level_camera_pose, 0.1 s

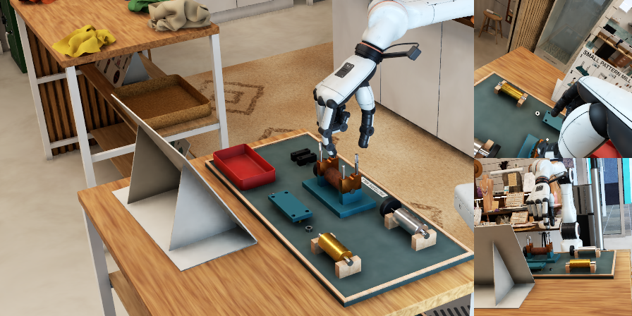R 185 803 1574, 3 100 -9, -90 -1 -43, 37, tips 21 26 177, 22 106 178, 9 62 105, -14 57 93, -30 55 85. Camera 994, -4 46 89, 100 8 0
R546701643503600491410499457037t500500500i500500500m500500500r500500500l500500500

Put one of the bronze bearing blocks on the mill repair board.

R548703650505599490410500457036
